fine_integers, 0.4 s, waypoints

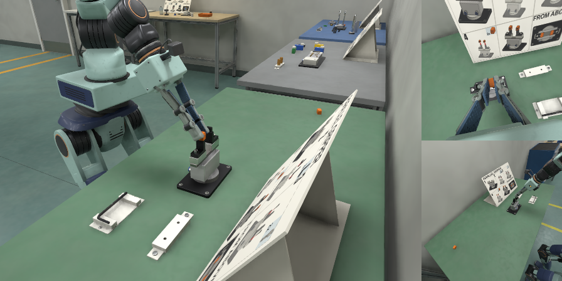R 525 -123 149, 56 10 -82, 18 -98 0, 13. Base. Camera 919 -599 455, -53 70 -48, 80 60 0
52452,-12267,14859,-29308,-2573,-9251,1315,0,0,0

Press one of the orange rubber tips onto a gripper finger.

52476,-12256,13696,-29306,-2566,-9206,0,4,7,0
